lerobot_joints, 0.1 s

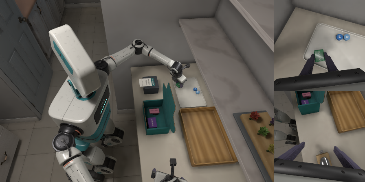R joints 77 42 -55 78 -88 101 -52, 545 -227 141, 2 36 -93, 100 -7 0, 128. L joints 91 61 -99 82 -109 75 73, 565 481 25, 24 27 -93, 74 -67 0, 41. Torso joints 305. Base. Camera 427 -440 1089, -13 58 -80, 97 23 1
{"right_j1.pos": 77.3, "right_j2.pos": 42.5, "right_j3.pos": -54.8, "right_j4.pos": 77.9, "right_j5.pos": -87.9, "right_j6.pos": 100.9, "right_j7.pos": -51.5, "right_grip.pos": 100, "left_j1.pos": 91.1, "left_j2.pos": 60.5, "left_j3.pos": -99.5, "left_j4.pos": 82.0, "left_j5.pos": -108.6, "left_j6.pos": 74.9, "left_j7.pos": 73.0, "left_grip.pos": 32, "t1.pos": 305.4, "forward.pos": 0.0, "left.pos": 0.0, "turn_left.pos": 0.0}

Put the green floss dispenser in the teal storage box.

{"right_j1.pos": 77.3, "right_j2.pos": 42.5, "right_j3.pos": -54.8, "right_j4.pos": 77.9, "right_j5.pos": -87.9, "right_j6.pos": 100.9, "right_j7.pos": -51.5, "right_grip.pos": 100, "left_j1.pos": 94.1, "left_j2.pos": 62.0, "left_j3.pos": -98.3, "left_j4.pos": 86.0, "left_j5.pos": -108.1, "left_j6.pos": 80.1, "left_j7.pos": 74.1, "left_grip.pos": 24, "t1.pos": 305.5, "forward.pos": 0.0, "left.pos": 0.0, "turn_left.pos": 0.0}
